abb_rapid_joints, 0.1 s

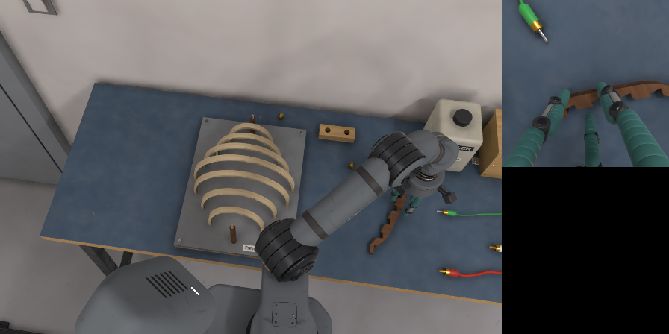R joints -5 52 61 78 -12 49 -159, 525 -308 32, 0 1 -100, -99 -17 0, 48. Torso joints 848. Base. Camera -141 31 1400, 46 7 -88, 15 -99 0
MoveAbsJ [-5.3,51.8,60.6,77.7,-12.4,49.0,-159.4], vmax, fine, tool0;
g_MoveTo 47.7;
Set_torso [848.5];
Set_base [0.0,0.0,0.0];

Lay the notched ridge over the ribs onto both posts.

MoveAbsJ [-5.6,52.1,62.8,77.7,-11.7,46.3,-158.6], vmax, fine, tool0;
